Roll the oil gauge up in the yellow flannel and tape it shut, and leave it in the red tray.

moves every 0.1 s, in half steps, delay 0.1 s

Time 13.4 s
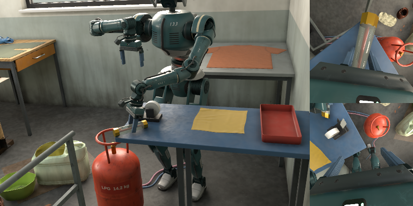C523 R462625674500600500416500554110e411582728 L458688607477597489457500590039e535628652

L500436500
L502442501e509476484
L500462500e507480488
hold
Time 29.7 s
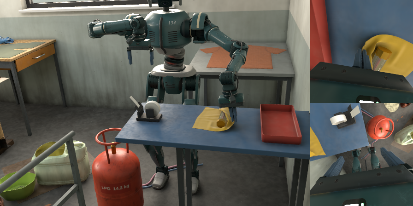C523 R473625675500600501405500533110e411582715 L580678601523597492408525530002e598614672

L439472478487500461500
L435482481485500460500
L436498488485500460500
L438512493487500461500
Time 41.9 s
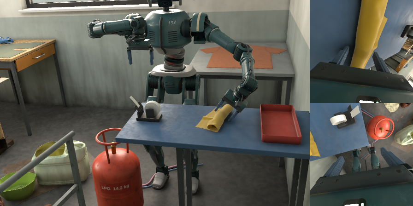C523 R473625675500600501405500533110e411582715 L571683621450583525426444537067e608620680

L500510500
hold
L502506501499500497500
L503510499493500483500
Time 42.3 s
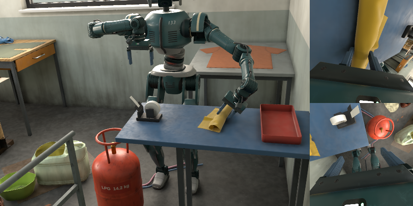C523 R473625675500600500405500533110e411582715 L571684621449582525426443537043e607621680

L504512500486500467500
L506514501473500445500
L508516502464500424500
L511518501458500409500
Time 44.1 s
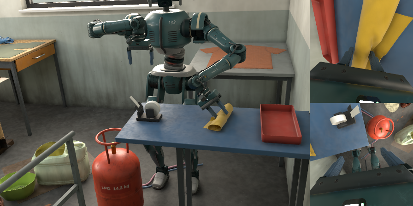C523 R473625675500600500405500533110e411582715 L571682621557577472431564534058e601618674

L491460504525500550500
L508470498539500576500
L520484493544500590500
L519494490545500593500
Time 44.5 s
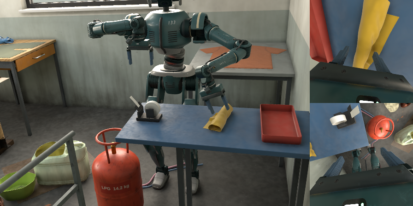C523 R473625675500600500405500533110e411582715 L570675621522597491413523543072e612613681

L514504487540500585500
L510512490535500574500
L502520496530500562500
L491530504520500543500
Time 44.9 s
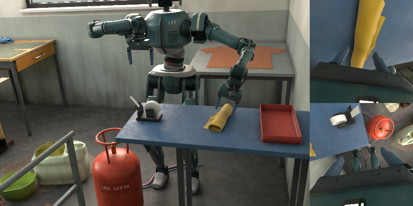C523 R473625675500600500405500533110e411582715 L573677620464591519418459540072e611617681

L484532509510500524500
L489520508
L497506501502498501500
hold
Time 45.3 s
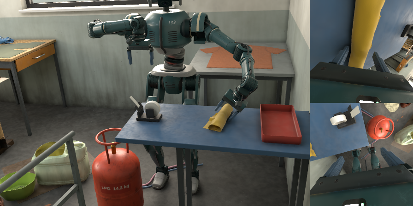C523 R473625675500600501405500533110e411582715 L571682621450583525426444537072e608620680

hold
L500508500500500500462
L500516500
L500516500
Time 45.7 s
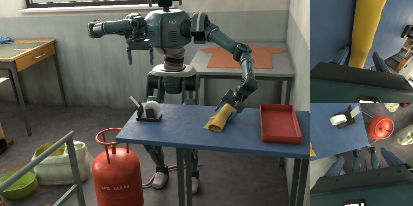C523 R473625675500600501405500533110e411582715 L571683621450583525426444536065e607621680

L499510502
L497506501
L502506501497500496500
L503508499492500485500e516486504
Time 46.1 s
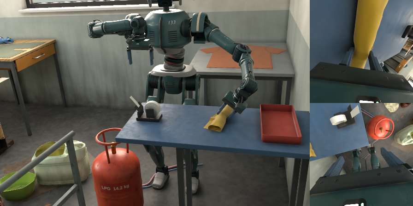C523 R473625675500600500405500533110e411582715 L571684621449583525426444536043e607621680

L504510500486500467500
L506512501475500445500
L506514501465500426500
L509516500457500411500
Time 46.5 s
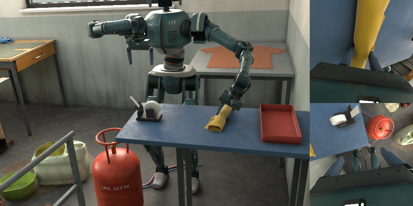C523 R473625675500600500405500533110e411582715 L571684621468594516416465541044e612617681

L512516499453500402500
L510514499452500404500
L508510498454500409500
L506510497468500437500
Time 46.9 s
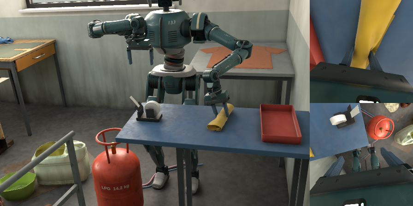C523 R473625675500600500405500533110e411582715 L572684620541589480420545540044e604617676

L505512498486500472500
hold
hold
hold
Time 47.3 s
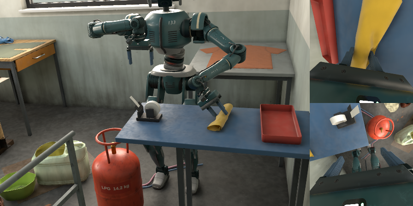C523 R473625675500600500405500533110e411582715 L572683620557577471431564534044e600619674

L504508502501500498529
L498500504502500501500
L488480509505500507500
L479464514512500520500e518472501
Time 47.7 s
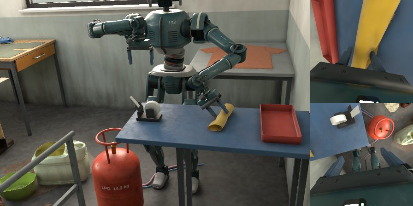C523 R473625675500600500405500533110e411582715 L571682621557577472431563534059e601619674

L490460506524498547500
L507470499539500576500
L520484493546500591500
L520494488545500593500
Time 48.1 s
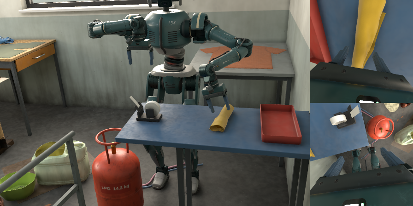C523 R473624675500600500405500533110e411582715 L571675621513599495411514544073e612612680

L514504487540498585500
L510512490534498575500
L502520496530500562500
L491530504520500543500
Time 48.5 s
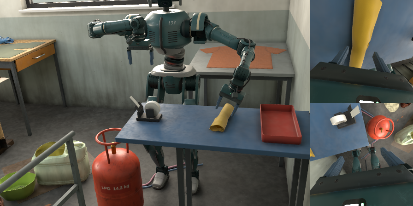C523 R473625675500600500405500533110e411582715 L573677620463591518418459540073e613614682

L482532508510500524500
L490520506
hold
L500500500500500500500
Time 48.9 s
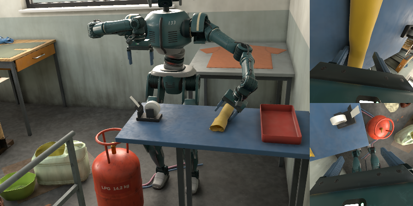C523 R473625675500600501405500533110e411582715 L571682621449583525426444537073e608620680

L500500500
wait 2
L500508500501500498461
L500514500
L500514500500500500500
L500510500
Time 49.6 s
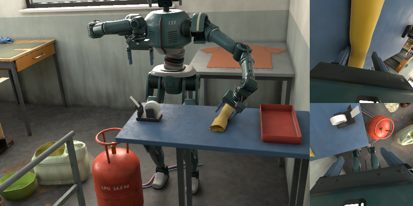C523 R473625675500600501405500533110e411582715 L571683621450583525425444536061e608620679

hold
L500504500499500497500
L502508501494500485500
L502508501485500469500
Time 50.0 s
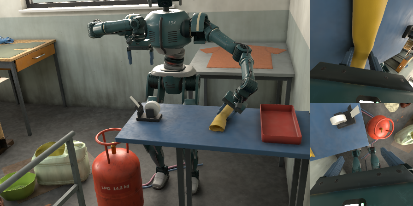C523 R473625675500600500405500533110e411582715 L571684621451584524425445537044e608620680

L504512502473500445500
L506512501465500426500e522468505
L511514501459500412500
L512514499455500403500
